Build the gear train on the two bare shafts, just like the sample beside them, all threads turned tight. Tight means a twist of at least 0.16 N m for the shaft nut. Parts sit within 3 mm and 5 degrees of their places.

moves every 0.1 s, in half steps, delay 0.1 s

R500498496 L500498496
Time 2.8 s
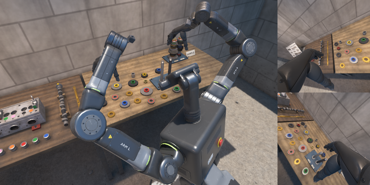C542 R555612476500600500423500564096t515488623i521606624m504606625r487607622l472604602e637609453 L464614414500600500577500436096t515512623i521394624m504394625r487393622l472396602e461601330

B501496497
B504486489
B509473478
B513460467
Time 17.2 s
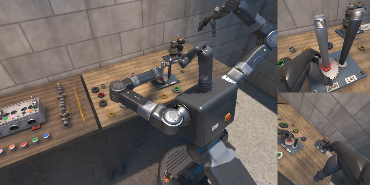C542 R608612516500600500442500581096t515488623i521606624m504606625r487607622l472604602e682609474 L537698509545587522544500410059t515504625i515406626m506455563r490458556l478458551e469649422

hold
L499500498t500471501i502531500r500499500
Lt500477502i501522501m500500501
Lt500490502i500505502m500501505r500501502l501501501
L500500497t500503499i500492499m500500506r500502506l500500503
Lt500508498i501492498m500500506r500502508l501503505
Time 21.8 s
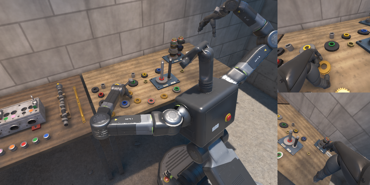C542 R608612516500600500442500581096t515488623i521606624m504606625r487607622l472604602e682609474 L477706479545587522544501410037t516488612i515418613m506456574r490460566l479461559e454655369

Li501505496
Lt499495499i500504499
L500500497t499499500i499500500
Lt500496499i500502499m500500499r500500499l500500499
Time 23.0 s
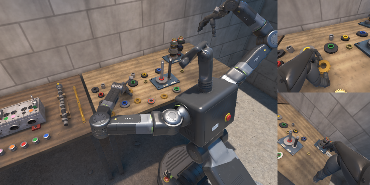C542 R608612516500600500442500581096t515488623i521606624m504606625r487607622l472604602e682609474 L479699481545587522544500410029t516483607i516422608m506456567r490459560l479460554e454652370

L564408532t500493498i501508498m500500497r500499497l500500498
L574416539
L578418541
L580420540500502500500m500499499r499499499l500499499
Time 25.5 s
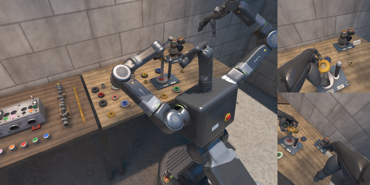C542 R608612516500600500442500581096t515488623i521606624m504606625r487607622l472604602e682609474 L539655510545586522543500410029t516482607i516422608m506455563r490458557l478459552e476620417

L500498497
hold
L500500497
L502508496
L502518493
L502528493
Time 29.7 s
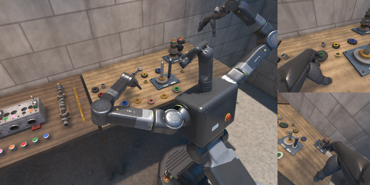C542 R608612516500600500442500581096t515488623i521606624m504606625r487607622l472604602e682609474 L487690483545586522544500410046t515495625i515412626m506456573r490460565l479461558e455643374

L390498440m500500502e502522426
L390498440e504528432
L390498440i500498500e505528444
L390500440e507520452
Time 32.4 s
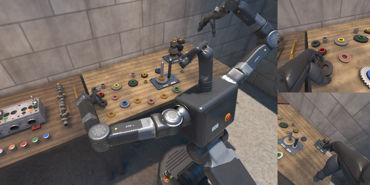C542 R608612516500600500442500581096t515488623i521606624m504606625r487607622l472604602e682609474 L431703455545586522544500410044t515493624i515412626m506456573r490460566l479461559e456656354

L502498499t500502500i500499500
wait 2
Lt500496500i500504500
hold
Lt500496500i500504500
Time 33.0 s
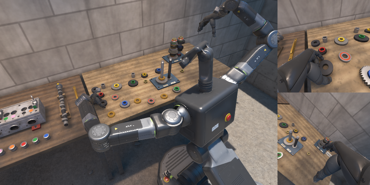C542 R608612516500600500442500581096t515488623i521606624m504606625r487607622l472604602e682609474 L431703455545586522544500410043t515493624i515414626m506456574r490460566l478461560e456656354

Lt500496500i500504500
Lt500496500i500504500
Lt500496500i500505500
Lt500501500i500504500
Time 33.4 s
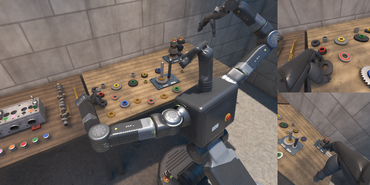C542 R608612516500600500442500581096t515488623i521606624m504606625r487607622l472604602e682609474 L431703455545586522544500410037t515490624i515419626m506456574r490460566l478461560e456656354

Lt500493499i501507499m500500499r500500499l501500499
Lt501484498i502516498m500500497r500500497l501500497
Lt501475496i502522496
L502492499m500500497r500500497l501500497e500490500
L502486499t501475496i502524495m500500497r500500497l501499497
L510466503t502475496m500500497r500500497
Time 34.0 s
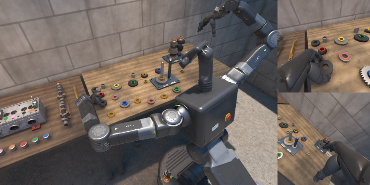C542 R608612516500600500442500581096t515488623i521606624m504606625r487607622l472604602e682609474 L431703455545587522544500410034t515487624i515421625m506456571r490460563l479461556e456655354

L526440511500502500500m500500497r500500497l500500498
L547422523m500500497r500500497l500500498
L569418536500504500500
L586424546m500500497r500499498l500499498
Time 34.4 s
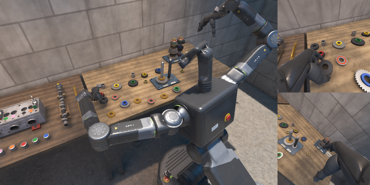C542 R608611516500600500442500581096t515488623i521606624m504606625r487607622l472604602e682609474 L436693457545586522543500410034t515487624i514421625m506456567r490460559l479460553e456652354

L595432551500504500500e497470522
L598440552500504500500e498468524
L599444553500504500500m500499498r500499499l500499499e497466532
L601444552e497466540
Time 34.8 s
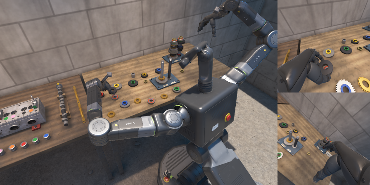C542 R608612516500600500442500581096t515488623i521606624m504606625r487607622l472604602e682609474 L454681467546587520541500409034t515487624i514421625m506456564r490459557l479459552e456646359

L601444552500502500500e499464546
L598442552r499499499e502458546
L598444552e505452556
L598444552
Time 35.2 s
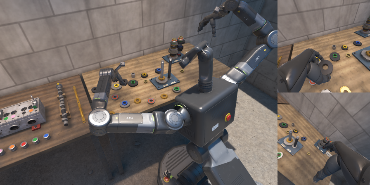C542 R608612516500600500442500581096t515488623i521606624m504606625r487607622l472604602e682609474 L474670477546587520540500408034t515487624i514421625m506455563r490458556l478459551e456638368

L600442550502498499500
L600442550
L600442550502496499500e525440571
L600444550500496500500e532436573
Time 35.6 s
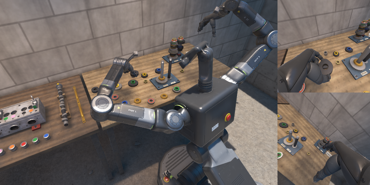C542 R608612516500600500442500581096t515488623i521606624m504606625r487607622l472604602e682609474 L493660487546587520541500409034t515487624i514421625m506455563r490458556l478459551e459628381

L600446550e538438574
L603452551500498500500e543444578
L604460552e550444577
L604470552502498499500e554452579
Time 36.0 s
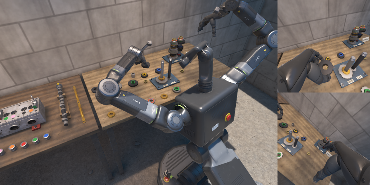C542 R608612516500600500442500581096t515488623i521606624m504606625r487607622l472604602e682609474 L513651497545587521543499410034t515487624i514421625m506455563r490458556l478459551e468616395

L607478553
L600492548
L584506540
L556510525
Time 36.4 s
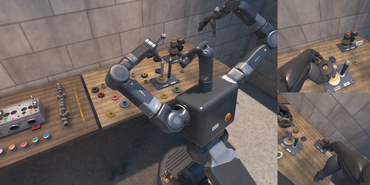C542 R608612516500600500442500581096t515488623i521606624m504606625r487607622l472604602e682609474 L533648507545587521543500410034t515487624i514421625m506455563r490458556l478459551e478610409

L526506511
hold
hold
hold
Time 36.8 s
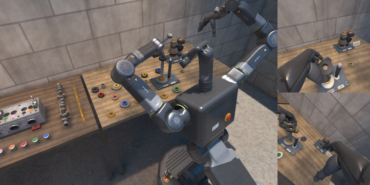C542 R608612516500600500442500581096t515488623i521606624m504606625r487607622l472604602e682609474 L538650509545586522543500410034t515487624i514421625m506455563r490458556l478459551e480610412

hold
hold
L499496496
L498496494
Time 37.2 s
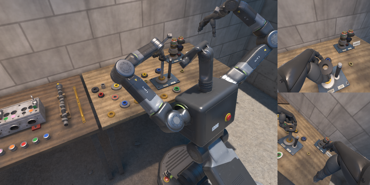C542 R608612516500600500442500581096t515488623i521606624m504606625r487607622l472604602e682609474 L538650509546586522543500410034t515487624i514421625m506455563r490458556l478459551e480610412

hold
hold
hold
L500508497e504498502
L500520497e504498502
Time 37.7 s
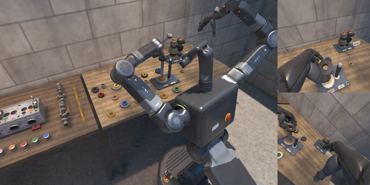C542 R608612516500600500442500581096t515488623i521606624m504606625r487607622l472604602e682609474 L538650509546586522543500410034t515487624i514421625m506455563r490458556l478459551e480610411

L500528497e502502506
L500532497
L499550496
L498568497
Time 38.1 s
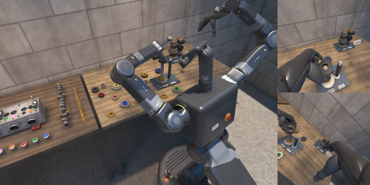C542 R608612516500600500442500581096t515488623i521606624m504606625r487607622l472604602e682609474 L538656509545586522543500410034t515487624i514421625m506455563r490458556l478459551e479611412

L498586497498498501500
L499596496e494528522
L499602496e495534526
L499600496e493540528
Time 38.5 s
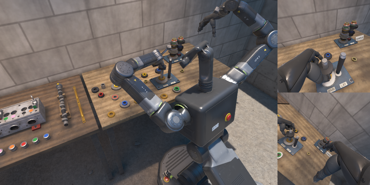C542 R608612516500600500442500581096t515488623i521606624m504606625r487607622l472604602e682609474 L538673509545587522544500410034t515487624i514420625m506455563r490458556l478459551e478617416

L499586496e491542524
L499564496e492536519
L499536496e495526514
Le500510507
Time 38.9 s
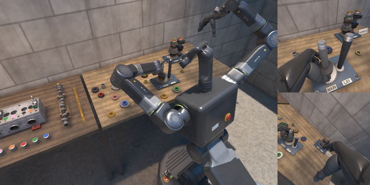C542 R608612516500600500442500581096t515488623i521606624m504606625r487607622l472604602e682609474 L538689509545587522544500410034t516487624i514420625m506455563r490458556l478459551e476624420

hold
hold
hold
L500496497t501479497i503522497r500499499
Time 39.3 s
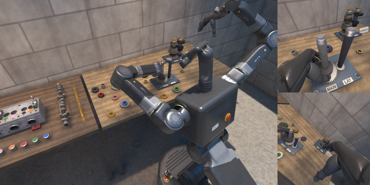C542 R608612516500600500442500581096t515488623i521606624m504606625r487607622l472604602e682609474 L538690509545587522544500410034t516487624i514420625m506455563r490458556l478459551e476624420

Lt500487500i502510501m500500502r500499500
Lt500501502i501494502m500501505r500501502l500500501
Lt500516500i500480499m500502508r500502506l501502502
Lt501520499i500477497m500501509r500503506l501501504
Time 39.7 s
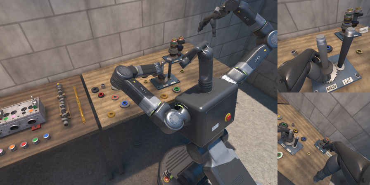C542 R608612516500600500442500581096t515488623i521606624m504606625r487607622l472604602e682609474 L538690509545587522544500410041t515491626i515412627m506457568r490459558l478459552e476624420

L499500498t500518498i500482497r500501507l501502507
Lt500513497
Lr500499503
Lt500504499l500500502
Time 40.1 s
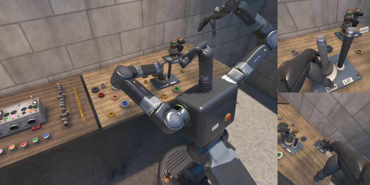C542 R608612516500600500442500581096t515488623i521606624m504606625r487607622l472604602e682609474 L538690509545587522544500410070t515511623i515396624m506457574r490460565l479461559e476624420

Lr500500501
hold
hold
L470484480t500497501i500503501
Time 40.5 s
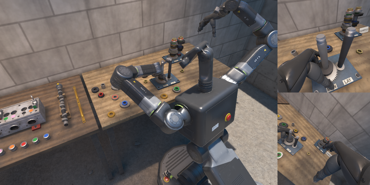C542 R608612516500600500442500581096t515488623i521606624m504606625r487607622l472604602e682609474 L538690509545587522544500410071t515512623i515396624m506457574r490460566l479461560e476624420

L441472461t500491501i500509501e467486439
L416468440t500489501i500512501e455482409
L408476426t500488501i500510500e452490396
L408490419t500490497i500505498e452502389
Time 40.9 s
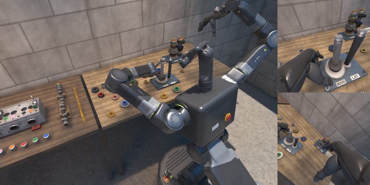C542 R608612516500600500442500581096t515488623i521606624m504606625r487607622l472604602e682609474 L524686500545587522544500410053t516501624i515409626m506457574r490460566l479461560e469622406

L410500415t500489491i500507490e455516386
L414508414t500491492i499506494e461522384
L413510413t500492501i500508500m500500499r500500498l500500499e469528381
L413510413t500501500i500501495m500500501r500500499l500499500
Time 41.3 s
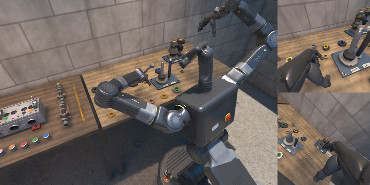C542 R608612516500600500442500581096t515488623i521606624m504606625r487607622l472604602e682609474 L507687484545587522544500410037t516488618i515417621m506457574r490460566l479461559e460626383

L414510412t499500495i500501495l501500500e478560377
L414510412t500495496i501503499m500500499r500500499l500500499
L412512411t500502498i500498498m500499500r500500501l500501500
L413510413t500501500i500500499
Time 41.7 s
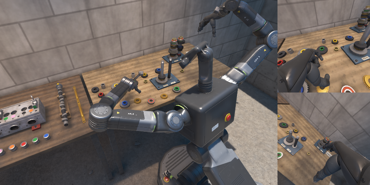C542 R608612516500600500442500581096t515488623i521606624m504606625r487607622l472604602e682609474 L489689468545587522544500410033t515486616i516420618m506456573r490460565l479461559e457638360

L413510413t500496499i500505497m500500499r500500499l500500499
L414510414t500500499i500499500m500501500r500500501l500499500
L414512414t500496499i500504499m500501499r500500499l500499499
L414510414t500503497i500496498m500500501r500500501l501500501
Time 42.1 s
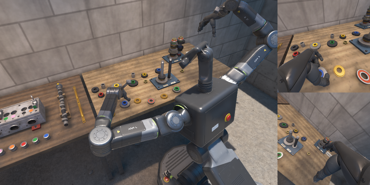C542 R608612516500600500442500581096t515488623i521606624m504606625r487607622l472604602e682609474 L472691452545586522544500410032t515486615i515421615m506457573r490460566l478461559e461650340

L414512414t500500499i500500499
L416518413t500497499i500503499m500500498r500499498l501500498
L419526418t500502499i500498499m500500501r500500501l500500501
L437538435m500500501r500500501l500500501
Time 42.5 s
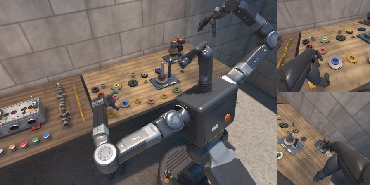C542 R608612516500600500442500581096t515488623i521606624m504606625r487607622l472604602e682609474 L456695436545586522544500410030t515485613i515422613m506457573r490460565l479461558e467659329

L455546456
L479534478
L492514493
hold
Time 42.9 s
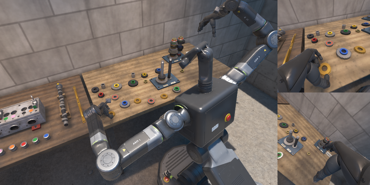C542 R608612516500600500442500581096t515488623i521606624m504606625r487607622l472604602e682609474 L449702430545587522544500410036t515488612i515418613m506457574r490460566l479461560e469661326

hold
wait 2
L502498503
hold
hold
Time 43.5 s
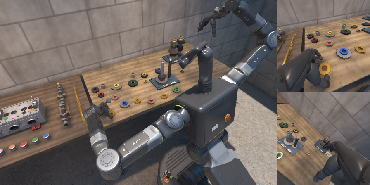C542 R608612516500600500442500581096t515488623i521606624m504606625r487607622l472604602e682609474 L449702430545587522544500410036t515488612i515418613m506457574r490460566l479461560e469661326

hold
L503512500
L503524500
L503530500
L500526500
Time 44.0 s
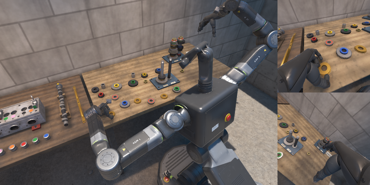C542 R608612516500600500442500581096t515488623i521606624m504606625r487607622l472604602e682609474 L450705430545587522544500410036t515488612i515418613m506457574r490460566l479461560e469661326

L500516500
hold
L502508499500500500500t498500501i499500501
Li499500501
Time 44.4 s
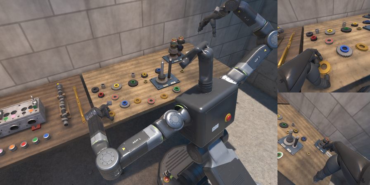C542 R608612516500600500442500581096t515488623i521606624m504606625r487607622l472604602e682609474 L450706431545587522544500410037t516489612i516418613m506457574r490460566l479461560e469660327

hold
Lt499494495i500505495
Lt500494495
hold
Lt500496498i501503499
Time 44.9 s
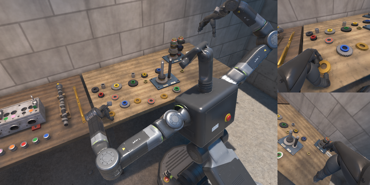C542 R608612516500600500442500581096t515488623i521606624m504606625r487607622l472604602e682609474 L450708430545587522544500410029t516484607i516423608m506457574r490460566l479461560e469661327

Lt500498499i500499500
Lt500496499i500502500m500500498r500500498l500500499
Lt500494499i500505499m500500497r500500497l500500497
L501498502t500494499i501507499m500500497l501500497
L501494502t500493499i501507498m500500497r500500497
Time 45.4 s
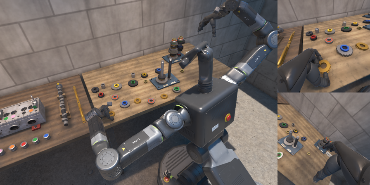C542 R608612516500600500442500581096t515488623i521606624m504606625r487607622l472604602e682609474 L450708430545587522544500410029t516483607i516422608m506456572r490460564l479461557e469661326

L501488502t500493498m500500497r500500497l501499497
L508468507500498500500m500500497r500500497
L519440516500494500500m500500497r500500497l500500498
L537420530500488500500m500500497r500500497l500500498
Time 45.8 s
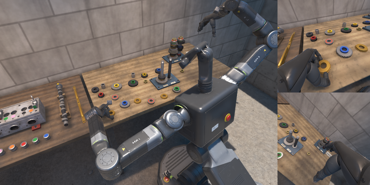C542 R608612516500600500442500581096t515488623i521606624m504606625r487607622l472604602e682609474 L451703432545587523545500411028t516482607i516422608m506456568r490460560l479460554e469660327

L557414547500482500500
L573420561500478500500m500500497r500499498l500499498
L580428568500476500500
L584436570502476499500e468458551
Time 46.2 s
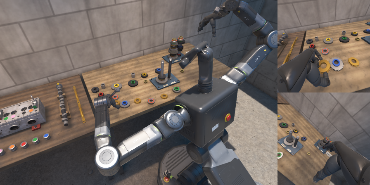C542 R608612516500600500442500581096t515488623i521606624m504606625r487607622l472604602e682609474 L463688442541587528557500418028t516482607i516422608m506456564r490459558l479459552e466657331

Re502498499 L585438571502478499500m500499498r499499499l500499499e467442562
L587438573502484499500
L585438571500488500500
L585438571r500499499
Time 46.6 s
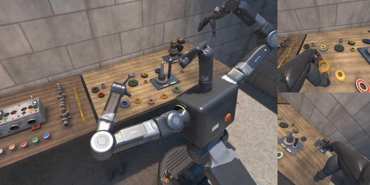C542 R608612516500600500442500581096t515488623i521606624m504606625r487607622l472604602e682609474 L480676456537587533566500425029t516482607i516422608m506455563r490458557l478459551e460645344

L584438572e487416597
L584440572502504499500e498416598
L584438570502508499500e507422597
L585438571502510499500e513430598
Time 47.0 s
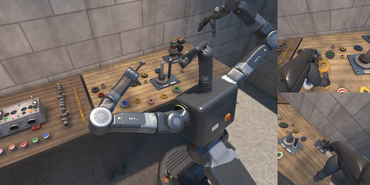C542 R608612516500600500442500581096t515488623i521606624m504606625r487607622l472604602e682609474 L496665470538587533565500424029t516482607i516422608m506455563r490458556l478458551e459629363

L585442571500510500500e521432599
L586448576500512500500e528438601
L585454577502514499500e533448598
L587462580502516499500e537458600
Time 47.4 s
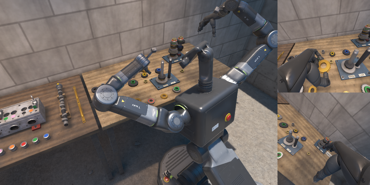C542 R608612516500600500442500581096t515488623i521606624m504606625r487607622l472604602e682609474 L513655484540587529559500419029t516482607i516422608m506455563r490458556l478458551e465617383

L586470583502516499500e542466603
L585482584500516500500e546476605
L584492587502516499500e550484605
L577504580502516499500
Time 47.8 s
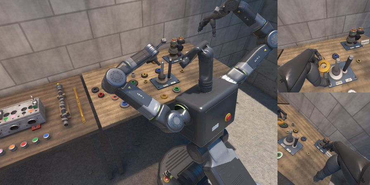C542 R608612516500600500442500581096t515488623i521606624m504606625r487607622l472604602e682609474 L530651500543587524549500413029t516482607i516422608m506455563r490458556l478459551e474612403

L563514568502514499500
L543516545
L519508518503504500500
L504500502
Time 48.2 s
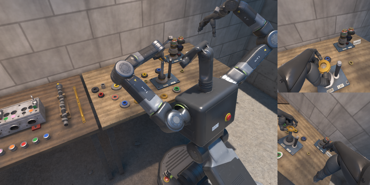C542 R608612516500600500442500581096t515488623i521606624m504606625r487607622l472604602e682609474 L540654510545587521543500410029t516482607i516422608m506455563r490458556l478458551e480613414

hold
hold
hold
hold
L498496497
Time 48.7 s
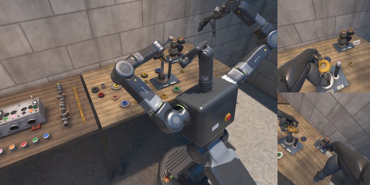C542 R608612516500600500442500581096t515488623i521606624m504606625r487607622l472604602e682609474 L540654510545586522543500410029t516482607i516422608m506455563r490458556l478459551e479613414

L498496494
hold
hold
hold
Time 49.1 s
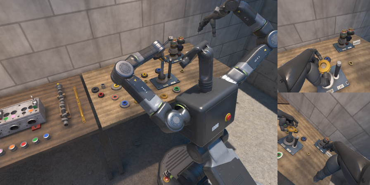C542 R608612516500600500442500581096t515488623i521606624m504606625r487607622l472604602e682609474 L540654510545586522543500410029t516482607i516422608m506455563r490458556l478459551e479613414

L498508497
L498518494
L498528494
L499528496
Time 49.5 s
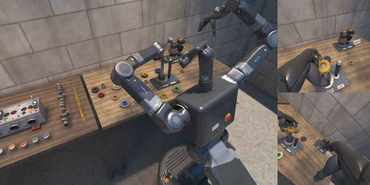C542 R608612516500600500442500581096t515488623i521606624m504606625r487607622l472604602e682609474 L539657510545586522543500410029t516482607i516422608m506455563r490458556l478459551e478614414

L500542497e499510508
L500556497e500514513
L500574497e495520514
L498586497
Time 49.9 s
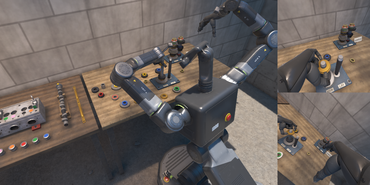C542 R608612516500600500442500581096t515488623i521606624m504606625r487607622l472604602e682609474 L540668510545587522543500410029t517482607i516422608m506455563r490458556l478459551e478617416

L498592497
L498594497
L500578497e495540524
L500560497500498500500e500528520
